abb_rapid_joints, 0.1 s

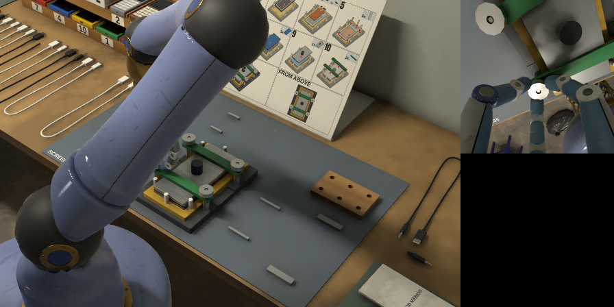R joints 41 40 80 130 -51 55 -141, 368 135 67, 0 0 -100, -85 -53 0, 21, tips 0 -17 148, 17 9 148, -16 9 148. Torso joints 474. Base. Camera -268 -530 865, 60 47 -65, 63 -78 2
MoveAbsJ [41.0,39.7,79.9,129.6,-50.5,54.9,-140.9], vmax, fine, tool0;
g_MoveTo 20.6;
Set_thumb [0.0,-17.0,147.7];
Set_index [16.8,9.5,147.8];
Set_middle [-16.2,9.2,148.1];
Set_torso [474.0];
Set_base [0.0,0.0,0.0];

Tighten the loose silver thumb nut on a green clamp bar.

MoveAbsJ [41.0,39.7,79.8,129.6,-50.6,54.8,-140.8], vmax, fine, tool0;
g_MoveTo 4.3;
Set_thumb [0.0,-4.7,139.5];
Set_index [-0.2,0.0,136.1];
Set_middle [1.8,-0.8,135.4];
Set_base [-0.1,0.0,0.0];
